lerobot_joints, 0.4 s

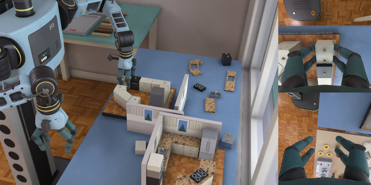R joints 84 96 -72 133 99 -98 28, 327 -350 227, 0 0 -100, 99 16 0, 56, tips 19 -36 131, 19 36 131, -19 36 131, -19 -36 131. L joints 59 78 -82 132 -110 77 145, 334 268 57, 0 -1 -100, 1 100 -1, 34, tips 19 25 130, 19 -25 131, -19 -25 131, -19 25 130. Torso joints 704. Base. Camera 750 -916 894, -23 78 -59, 96 28 0
{"right_j1.pos": 84.1, "right_j2.pos": 95.9, "right_j3.pos": -72.4, "right_j4.pos": 132.8, "right_j5.pos": 98.5, "right_j6.pos": -98.0, "right_j7.pos": 28.1, "right_grip.pos": 50, "right_thumb_x.pos": 18.6, "right_thumb_y.pos": -36.1, "right_thumb_z.pos": 130.9, "right_index_x.pos": 18.6, "right_index_y.pos": 35.7, "right_index_z.pos": 131.2, "right_middle_x.pos": -18.6, "right_middle_y.pos": 36.3, "right_middle_z.pos": 130.9, "right_ring_x.pos": -18.6, "right_ring_y.pos": -36.4, "right_ring_z.pos": 130.9, "left_j1.pos": 58.5, "left_j2.pos": 78.2, "left_j3.pos": -81.7, "left_j4.pos": 132.2, "left_j5.pos": -110.2, "left_j6.pos": 77.4, "left_j7.pos": 145.2, "left_grip.pos": 30, "left_thumb_x.pos": 18.8, "left_thumb_y.pos": 24.6, "left_thumb_z.pos": 129.9, "left_index_x.pos": 18.6, "left_index_y.pos": -25.1, "left_index_z.pos": 130.9, "left_middle_x.pos": -18.6, "left_middle_y.pos": -24.6, "left_middle_z.pos": 130.7, "left_ring_x.pos": -18.6, "left_ring_y.pos": 25.3, "left_ring_z.pos": 130.5, "t1.pos": 703.7, "forward.pos": 0.0, "left.pos": 0.0, "turn_left.pos": 0.0}

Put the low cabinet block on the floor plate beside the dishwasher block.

{"right_j1.pos": 84.1, "right_j2.pos": 95.9, "right_j3.pos": -72.4, "right_j4.pos": 132.8, "right_j5.pos": 98.5, "right_j6.pos": -98.0, "right_j7.pos": 28.1, "right_grip.pos": 50, "right_thumb_x.pos": 18.6, "right_thumb_y.pos": -36.4, "right_thumb_z.pos": 131.1, "right_index_x.pos": 18.6, "right_index_y.pos": 36.0, "right_index_z.pos": 131.2, "right_middle_x.pos": -18.6, "right_middle_y.pos": 36.2, "right_middle_z.pos": 130.9, "right_ring_x.pos": -18.6, "right_ring_y.pos": -36.9, "right_ring_z.pos": 130.8, "left_j1.pos": 57.4, "left_j2.pos": 77.4, "left_j3.pos": -82.4, "left_j4.pos": 131.3, "left_j5.pos": -111.8, "left_j6.pos": 76.2, "left_j7.pos": 145.4, "left_grip.pos": 17, "left_thumb_x.pos": 18.7, "left_thumb_y.pos": 5.8, "left_thumb_z.pos": 123.0, "left_index_x.pos": 18.6, "left_index_y.pos": 5.4, "left_index_z.pos": 117.6, "left_middle_x.pos": -18.6, "left_middle_y.pos": 4.9, "left_middle_z.pos": 117.8, "left_ring_x.pos": -18.6, "left_ring_y.pos": -3.6, "left_ring_z.pos": 118.2, "t1.pos": 703.7, "forward.pos": 0.0, "left.pos": 0.1, "turn_left.pos": 0.0}
